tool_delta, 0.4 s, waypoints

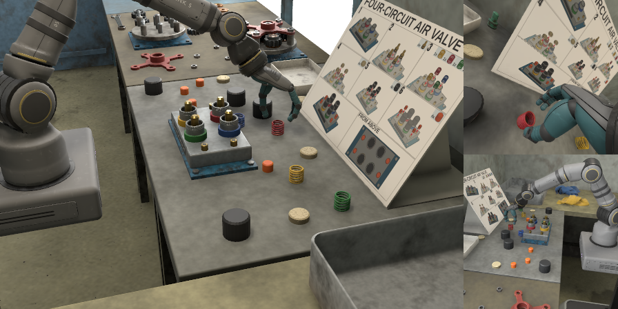R 92 512 1093, 0 100 0, 97 0 -25, 44, tips 13 11 105, 20 68 106, 5 67 106. Base. Camera 562, -1 49 87, 100 2 0

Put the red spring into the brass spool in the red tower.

R500500520500500500485t500507500i500491500m500491500 B500500500
